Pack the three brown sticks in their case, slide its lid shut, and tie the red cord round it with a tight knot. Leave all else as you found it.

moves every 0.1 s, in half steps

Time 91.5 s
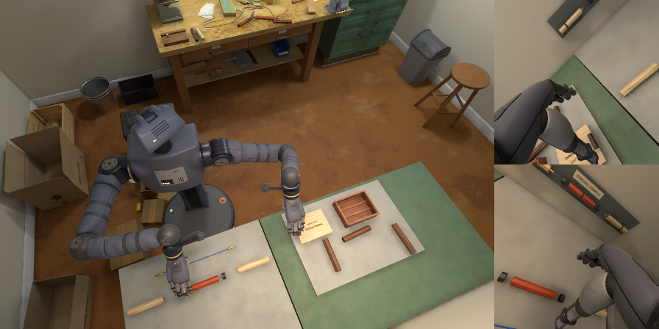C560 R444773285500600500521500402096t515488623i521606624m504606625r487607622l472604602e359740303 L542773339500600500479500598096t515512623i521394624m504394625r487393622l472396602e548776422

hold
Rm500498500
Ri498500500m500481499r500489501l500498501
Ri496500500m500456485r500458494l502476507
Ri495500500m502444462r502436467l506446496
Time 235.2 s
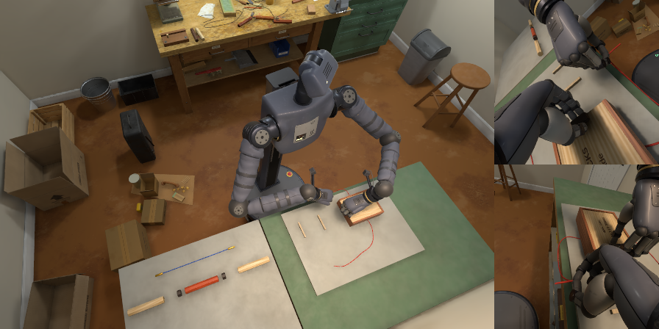C560 R595816386504594534599501487000t517542607i519551608m506545563r490543556l478542551e491784357 L623813367504600501596496527012t514468625i520441625m504442625r488443621l472445609e677771441

Lt500504500i500495500m500495500r500494500l500494500
Lt500505500i500494500m500493500r500492500l499489500
Li501495500r500493500l500492500
Lt501502500l501492500
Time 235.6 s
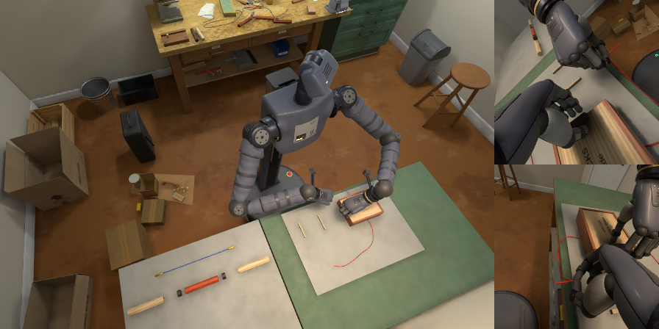C560 R595816386504594534599501487000t517542607i519551608m506545563r490543556l478542551e491784357 L623813367504600501596496527024t514473624i520435625m503435625r488435621l471434609e677771441

Lt501500500l501496500
L500494500
L500474500r500499501
L500450500
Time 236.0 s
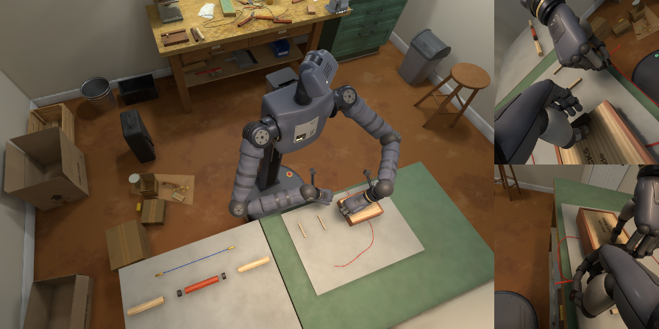C560 R595816386504594534599501487000t517542607i519551608m506545563r490543556l478542551e491784357 L623810367504600501596496527025t515473624i521433625m503434625r488433621l472431609e677771441

L498440500
L498446502500500502500e510474492
L500468500
hold
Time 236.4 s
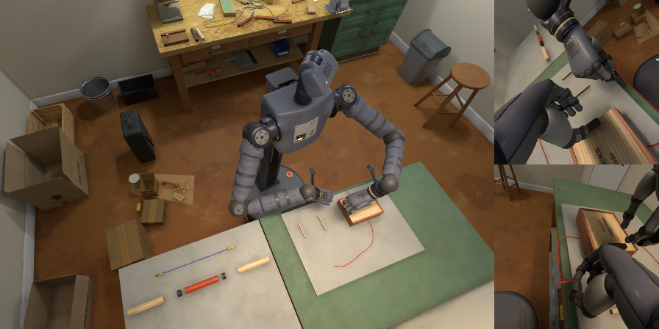C560 R595816386504594534599500487000t517542607i519551608m506545563r490543556l478542551e491783357 L623800367504600500596497527025t515473624i521433625m503434625r488432622l472431609e679766439

hold
L500500500
hold
hold
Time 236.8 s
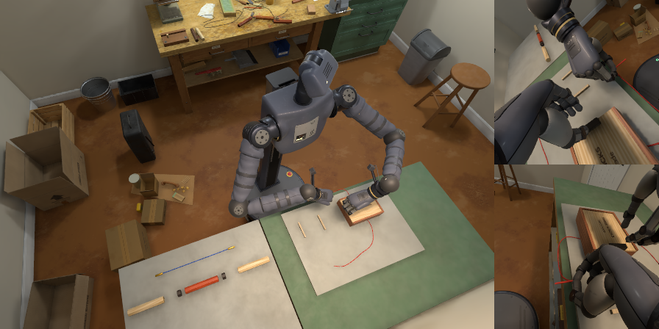C560 R595816386504594534599501487000t517542607i519551608m506545563r490543556l478542551e491784357 L623800367503600501596497527025t515473624i521433625m503434625r488432622l472431609e679766439

Lt500505501i500493502m501504497r500502499
Lt500517502i498480503m501517484r501514491l502507498
Lt500530500i496470500m502521468r502526473l505521487
Lt501532498i495469496m502517458r502526454l507529469
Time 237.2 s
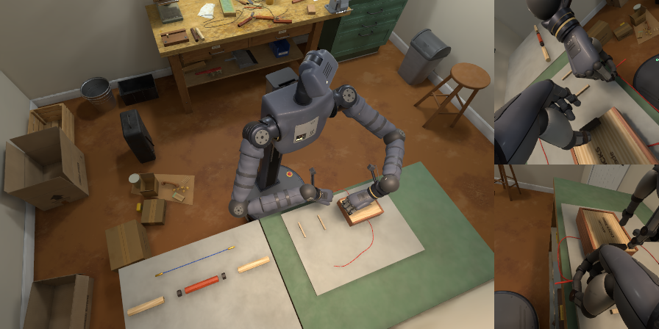C560 R595816386504594534599501487000t517542607i519551608m506545563r490543556l478542551e491784357 L623800367503600501596497527041t515488626i519415628m505450609r488447612l475439606e679766439

Lt500524497m502508469r502513456l505522460
Lm500500482r501503474l501509465
Lm500500492r500498490l500501480
Lr500499496
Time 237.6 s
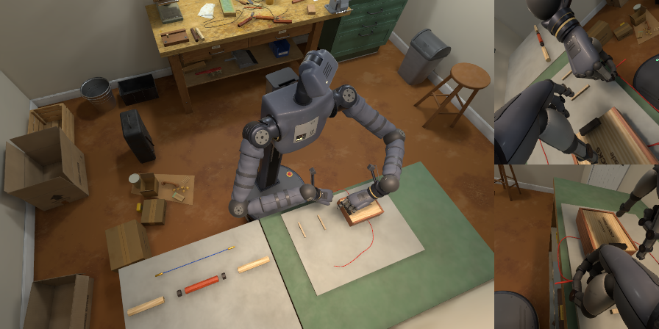C560 R595816386504594534599501487000t517542607i519551608m506545563r490543556l478542551e491784357 L623800367503600501596497527071t515512623i516395624m506456576r490461569l478461563e679766439

Ll500500497
L502500496500496500500t500490501i499512502
L503502480500480500500t500484501i499518497l500500499
L507506466500468500500t500485499i500517496
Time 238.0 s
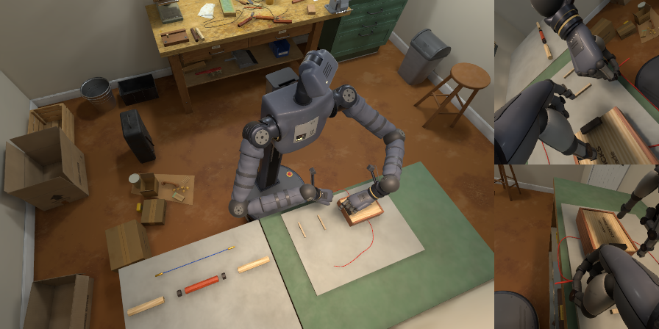C560 R595816386504594534599501487000t517542607i519551608m506545563r490543556l478542551e491784357 L623800365503600501594496533058t515503624i515406625m506457574r490460566l478461560e679766439

L507506460498462500500t500489494i500513487
L507506458498462500500t500489486i501512485
L509506458498462502500t501490484i501511488
L509506460498462502500t501490488i502510495
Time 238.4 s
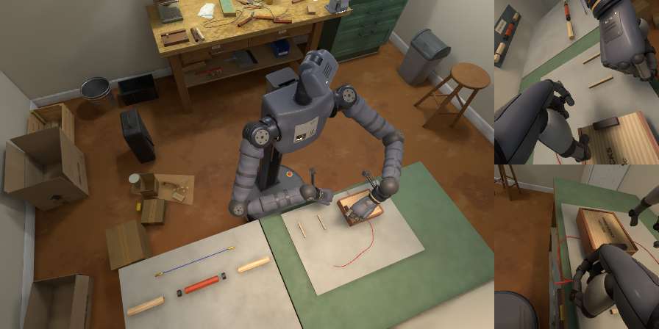C560 R595816386504594534599501487000t517542607i519551608m506545563r490543556l478542551e491784357 L625801357503600501584497555035t515489616i515422610m506457574r490460566l478461560e677767437

L509504460498462500500t501488494i501510499
L507504460498462500500t501489498i501510500
L507506460498462500500t501489499i500505500
L507506460498462500500t500499500i500501500
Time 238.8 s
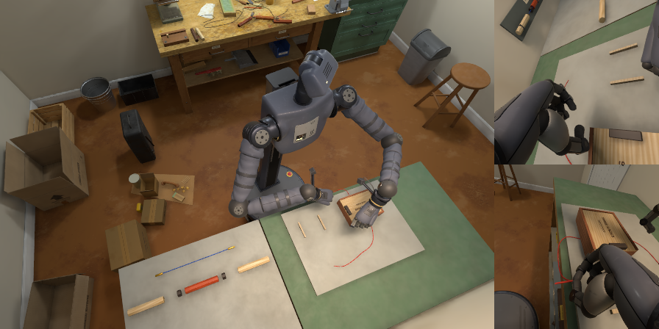C560 R595816386504594534599501487000t517542607i519551608m506545563r490543556l478542551e491784357 L627803347501600501561498579014t517475607i517434608m506457574r490460566l478461560e675768435

L507506460498462500500t500499498i501506497m500500498r500500498l501500499
L509506460500462500500t500501500i500502500m500499500r499500500l501500500
L509506460500462500500t500498500
L509506458498462500500t501497501m500500501r500500501
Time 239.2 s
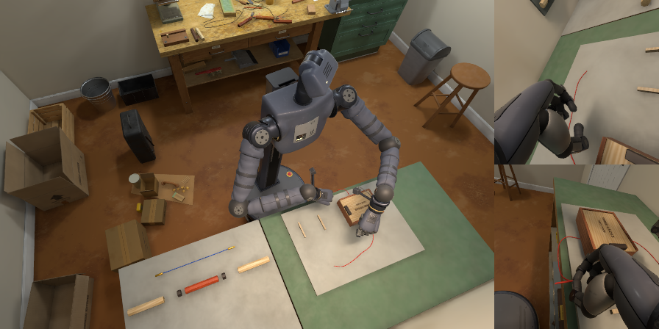C560 R595816386504594534599501487000t517542607i519551608m506545563r490543556l478542551e491784357 L628804338501600501536498593012t517473606i518436607m506456574r490460566l479461559e672769430

L507508460498462500500t501494498i501506498m500500499r500500499l500500499
L507510460498462500500t501500500i500499500m500501500r500500499l500500499
L507514462498462500500t500499500i500499500m500500501r500500501l500500501
L507520462500462500500r500500501l500500501
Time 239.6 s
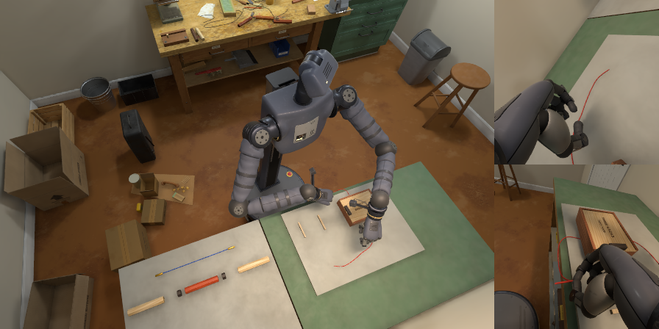C560 R595816386504594534599501487000t517542607i519551608m506545563r490543556l478542551e491784357 L630806330500600500512500599008t518470606i518438607m506457573r490460565l479461559e666771424

L507526462500462500500
L505530462498462500500
L505536464498462500500e465508471
L505542464500462498500
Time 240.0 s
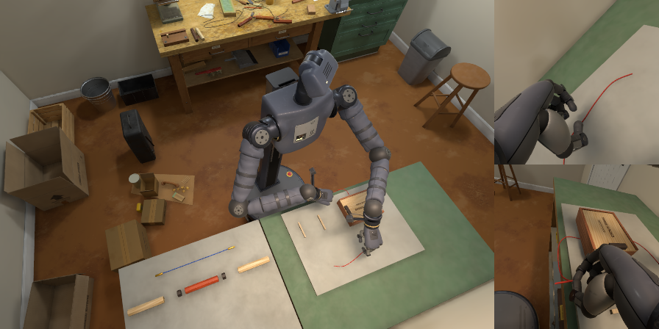C560 R595816386504594534599501487000t517542607i519551608m506545563r490543556l478542551e491784357 L631813320499600500479500598009t518470606i518436608m506457574r490460566l479461560e659774418

L505544462500462498500
L503540468500466500500
R500500500500500498500 L501522484
L502506496498494498500
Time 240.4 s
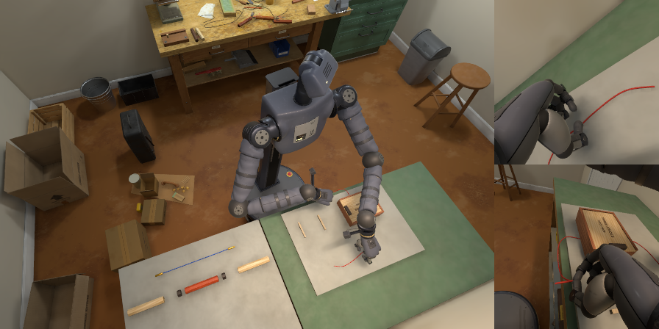C560 R595816386505594534599500487000t517542607i519551608m506545563r490543556l478542551e491784357 L632821314500600501458499591009t518470606i518436608m506457574r490460566l479461560e650775412

hold
L500500502500500500500
L498500500
L492512492500494500500
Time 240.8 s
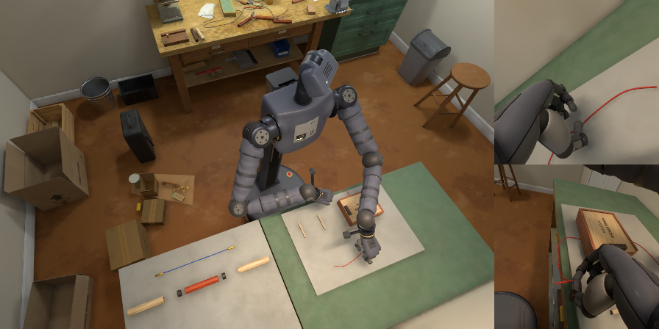C560 R595816386505594534599500487000t517542607i519551608m506545563r490543556l478542551e491784357 L632821314500600500457500590009t518470606i518436608m506457574r490460566l479461560e650775412

L481528485500486500500
L477536481500484500500
L479536481500484500500
L488532488500488500500
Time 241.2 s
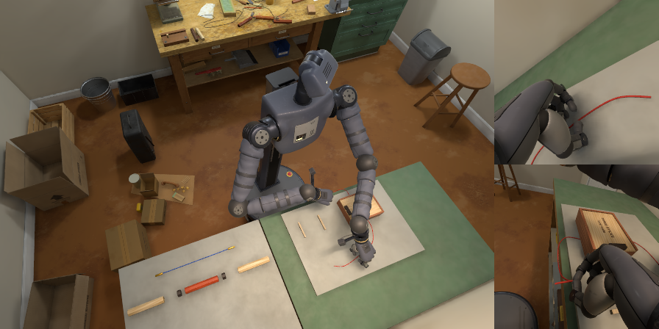C560 R595816386505594534599500487000t517542607i519551608m506545563r490543556l478542551e491784357 L629827311500600500449500586009t518470606i518436608m506457574r490460566l479461560e642776408

L496526496
L500514500
hold
hold
